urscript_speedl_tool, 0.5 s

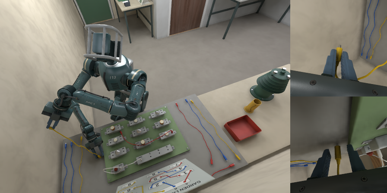R -417 979 210, 34 59 -74, 93 -9 36, 36. L -514 561 260, -61 64 -47, 75 66 -6, 12. Base. Camera 1005, -7 80 59, 100 9 0

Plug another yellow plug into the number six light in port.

speedl(in_tool([-0.001, -0.005, 0.001, -0.08, 0.03, 0.09]), a=5) # right
rq_move(254) # right
speedl(in_tool([0.000, 0.000, 0.000, 0.00, 0.00, 0.00]), a=5) # left
rq_move(254) # left
set_base([0.000, 0.000, 0.000])
